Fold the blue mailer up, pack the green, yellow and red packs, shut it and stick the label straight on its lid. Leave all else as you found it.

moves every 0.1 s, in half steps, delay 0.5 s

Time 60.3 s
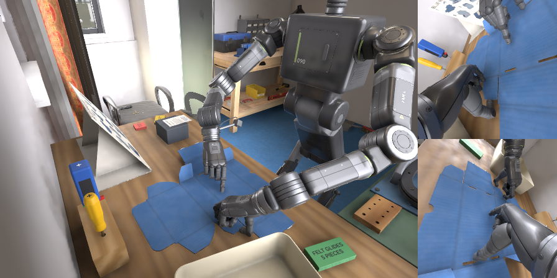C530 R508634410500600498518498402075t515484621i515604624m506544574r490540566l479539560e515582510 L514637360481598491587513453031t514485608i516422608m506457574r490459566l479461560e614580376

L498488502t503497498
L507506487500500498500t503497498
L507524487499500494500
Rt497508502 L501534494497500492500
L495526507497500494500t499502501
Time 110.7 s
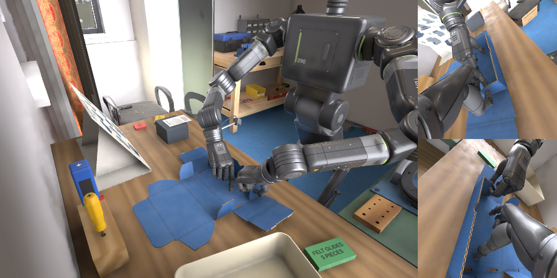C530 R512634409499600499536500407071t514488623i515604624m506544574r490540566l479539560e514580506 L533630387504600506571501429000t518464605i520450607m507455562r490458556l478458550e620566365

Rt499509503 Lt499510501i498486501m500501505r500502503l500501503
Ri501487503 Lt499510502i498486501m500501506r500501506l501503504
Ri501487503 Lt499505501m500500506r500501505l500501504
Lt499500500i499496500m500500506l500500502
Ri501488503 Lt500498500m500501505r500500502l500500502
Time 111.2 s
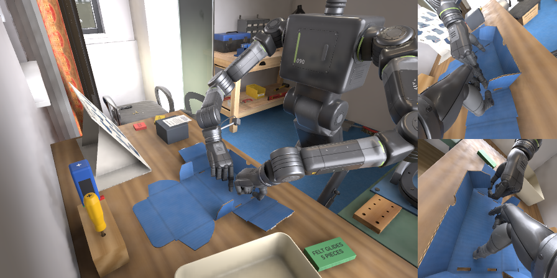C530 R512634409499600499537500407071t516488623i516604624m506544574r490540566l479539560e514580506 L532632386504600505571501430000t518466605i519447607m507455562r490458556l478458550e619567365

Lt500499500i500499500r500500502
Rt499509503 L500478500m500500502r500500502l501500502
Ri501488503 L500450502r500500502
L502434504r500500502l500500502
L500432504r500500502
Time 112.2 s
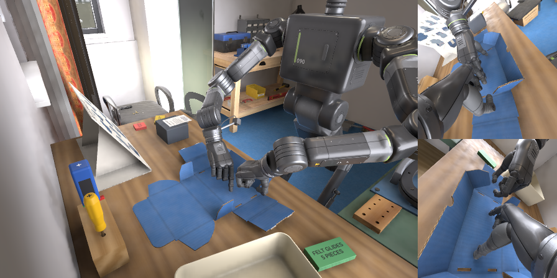C530 R512634409499600499537500407071t515488623i516604624m506544574r490540566l479539560e514580506 L533626386504600505571500430017t517475607i517431608m507456574r490460565l479460558e621563363

L433512444494500505500
L454528462
L476544480
L491556493
L498554496
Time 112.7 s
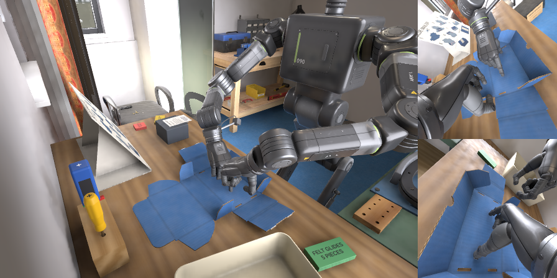C530 R512634409499600499537500407071t515488623i515604624m506544574r490540566l479539560e514580506 L519616376502600503571500430017t517475607i517431608m507456574r490460566l479461559e608559366

L500536498
hold
hold
hold
hold
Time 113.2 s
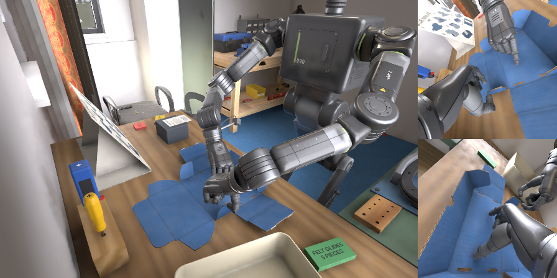C530 R512634409499600499537500407071t515488623i515604624m506544574r490540566l479539560e514580506 L509624368500600501571500430017t517475607i517431608m507456574r490460566l479461559e592560376

hold
L498502496
hold
hold
L500500498
hold
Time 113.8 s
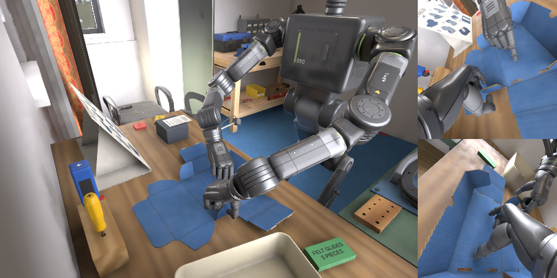C530 R512634409499600499537500407071t515488623i515604624m506544574r490540566l479539560e514580506 L509629368500600500571500430017t517475607i517431608m507456574r490460566l479461559e591562377

hold
hold
hold
Rt500508502 Lt500497500i500503500
Lt501495500i501505500
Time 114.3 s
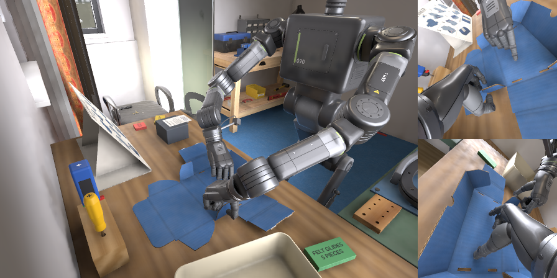C530 R512634409499600499537500407071t515488623i515604624m506544574r490540566l479539560e514580506 L508629367500600500571500430017t517475607i517431608m507456574r490460566l479461559e591562378

Li501505500
Li500505500
Li500505500
Lt500498500i501505500
Lt500497500i501505500
Lt500496500i501505500
Lt500496500i500505500
Rt499508502 Lt500497500i500505500
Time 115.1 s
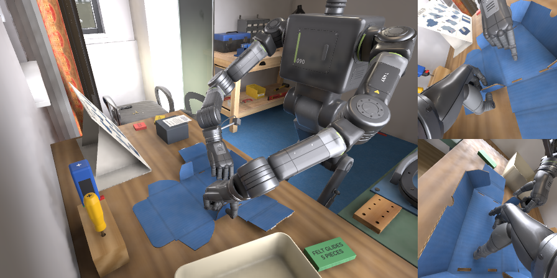C530 R512634409499600499537500407071t515488623i515604624m506544574r490540566l479539560e514580506 L509629367500600500571500430009t518470607i518437608m507456574r490460566l479461559e591562378

Rt499507501 Lt500497500i501505500
Lt500497500
Rt499506501 Lt500498498i500503498
Lt501492494i501508494m500500497r500500498l500500498
Lt502486490i503514489r500500497
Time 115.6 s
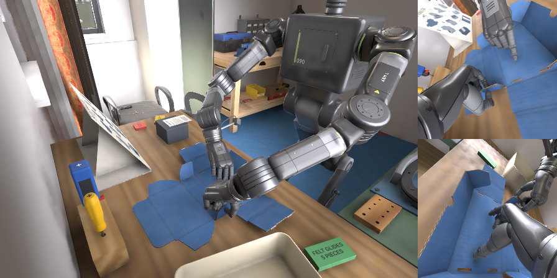C530 R512634409499600499537500407071t515488623i515604624m506544574r490540566l479539560e514580506 L509629367500600500571500430002t518467607i519444608m507456574r490460566l479461559e591562378

Rt499504501 Lt502484490i503515489m500500497r500500497l500500497
Lt502484490i504516488m500500497r500500497
Rt499504500 Lt502484491m500500497r500500497l501499498
L501500494m500500497r500500497l501499498
Lm500500497r500500497l500499498
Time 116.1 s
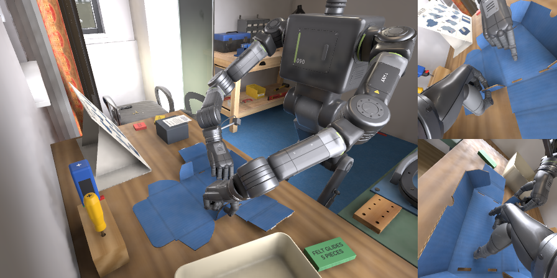C530 R512634409499600499537500407070t515488623i515604624m506544574r490540566l479539560e514580506 L508629367500600500571500430000t518464606i519448608m507456573r490460565l479460558e591562378

hold
L506496495496500502500i504517488m500500497r500499497l500500498
Rt500505501 L512490499493500507500
L516490503489500509500m500500497l500499498e557502461
L521490508489498509500m500499498r499499499
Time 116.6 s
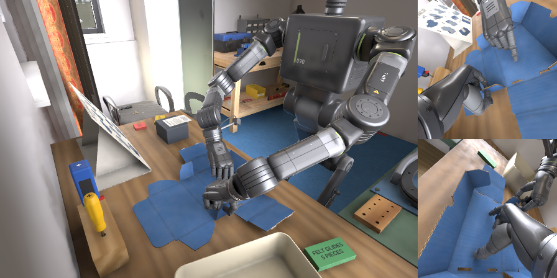C530 R512634409499600500537500407071t515488622i515604624m506544574r490540566l479539560e514580506 L508629368500600500571501430000t517463606i519448608m507456568r490460560l479460555e591562378

L523492512489498509500
L526496518489500511500
L528498522487500513500t502486491i504517487r500498499
Ri498487503 L528500524487500511500
Rt502504502 L522504516493500507500
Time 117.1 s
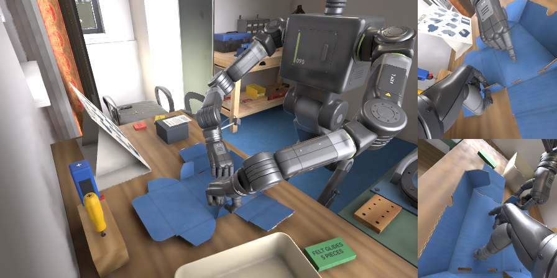C530 R512634409500600500537500407071t514488622i516604624m506544574r490540566l479539560e514580506 L510627369494600494571500429000t518462606i519447609m507456564r490459557l478459552e598563373

Rt503504502i497486503
Rt503503501 L508508503
Rt504503500
hold
Rt505503501i497487503
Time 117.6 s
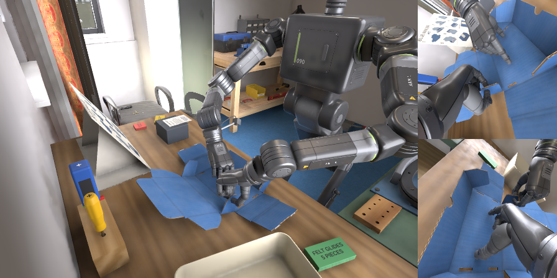C530 R513634409500600500538500407070t513489622i517605624m506544574r490540566l479539560e514580506 L515625373483597483571500430000t516461606i519448609m507455563r490457556l478458551e612563366

hold
Rt506503501 L508510503500498498500t505482489i505520483
L512510505500496498500t505481488i505521482
Ri497487502 L521512508498494500500t506480487i506522481
Rt507502501 L525516512494494503500
Rt507502501 L529518513492494505500
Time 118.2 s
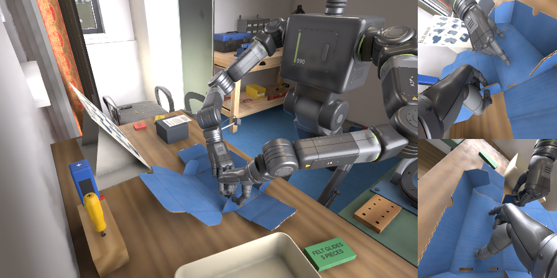C530 R513634409499600500538500408070t513489622i516605624m506544574r490540566l479539560e514580506 L515625373482597483571501430000t516461606i519448608m507455563r490457556l478458551e614563366

Ri496486503 L534522517489496507500
Rt507503501 L536526517487498507500
Ri497486503 L536532519485500509500
L531536515485500511500
Rt508502500 L529538513485498511500
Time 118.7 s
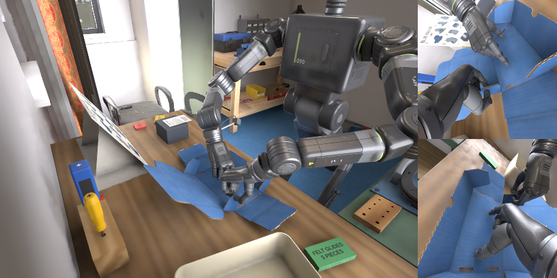C530 R513634409499600500539500408070t513489622i516605624m506544574r490540566l479539560e514580506 L517625374480596480573501432000t516461606i519448608m507455563r490457556l478458551e617563364

L523532508489498507500
L514524501
Rt508502501
Rt507503501
hold
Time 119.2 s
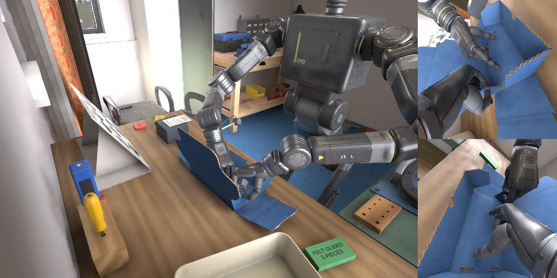C530 R513634409499600500539500408070t514489623i515605624m506544574r490540566l479539560e514580505 L523628379470590469574501432000t517462606i519448607m507455563r490457556l478458551e627565363

Rt505503501i498486503
hold
Rt501510503i499484504 L506516497
R495526508t499515502i500484502 L504518498
R496514504t499518497i500482498 L504520498
R498504500t499517495i500482498 Li505521483
R500494500t499514489i501481492
R500468500t499504495 L506520495
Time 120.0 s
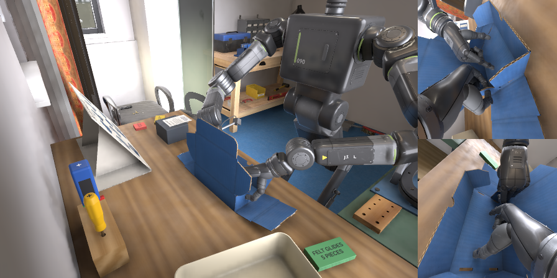C530 R513634409499600500539500408071t517489623i515605624m506544574r490540566l479539560e514580505 L525630380466587464574501432000t518462606i519448607m507455563r490457556l478458551e631567364

R500440498t499505492i500494493
R500426498t500507495i500496500l500500499
R500428500t501518492i502485498m500500497r500500497l500500498
R498430500t500501499i500499499m501500500r500500499l500499500
R498430502500500500500t501504500i501494497m500500499r500500499l500500499
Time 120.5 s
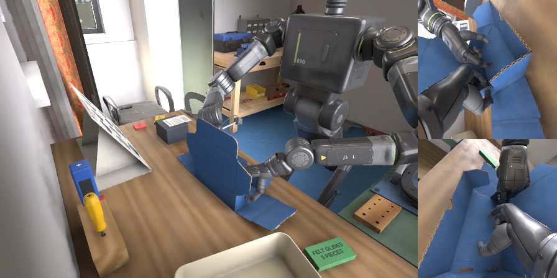C530 R513633409499600503537503407046t516507619i514592621m506544574r490540566l479539560e514579505 L525630380466587464574501432000t518462606i519448607m507455563r490457556l478458551e631568364

R496452522495498510500t500491501i499507497m500500502r500500501l500500501
R494484547490496523500r500500501e480496564
R491498561487494531500m500500501
R490498563487494531500
R492500563487494531500
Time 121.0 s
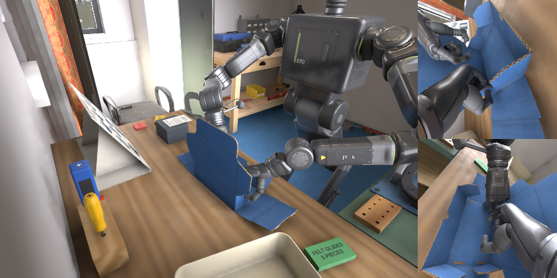C530 R513616409498600504537505407021t516522608i516573614m506544573r490540565l479539559e509573505 L525630380466587464574501432000t518462606i519448607m507455563r490457556l478458551e630568364

R489500561487494531500
R491500561487494531500
R491500559487496531500
R491500561487496531500
R491498561487494531500
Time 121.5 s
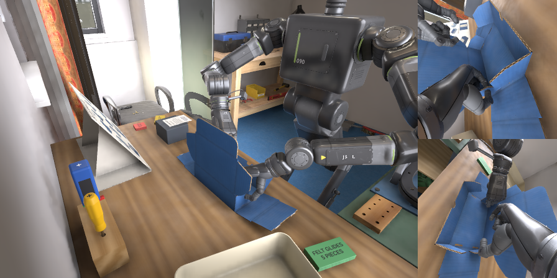C530 R511609420478597495539504408033t516514609i515580611m506543574r490540566l478539560e505571520 L525630380466587464574501432000t518462606i519448607m507455563r490457556l478458551e630568364

R491498561487494531500
R491500559489496531500
R495500539492498521500
R499500512497498508500
hold
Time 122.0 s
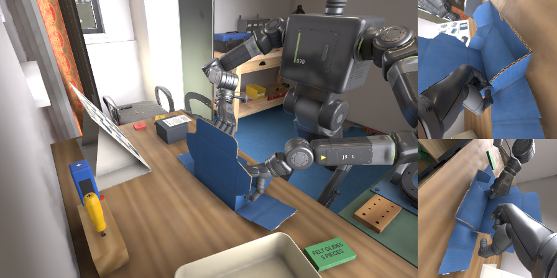C530 R508609434453587482542504409034t516514609i515580611m506543574r490540566l478539560e507572542 L525630380466587464574501433000t518462606i519448607m507455563r490457556l478458551e630568364

R498500496 Lt504478486i505521485
hold
Rt510505503i500508502m500500504r500500501
Rt536524502i502524506m499508528r500499513l501499503
R500500498t550545491i506547497m497548550r497522546l497506527
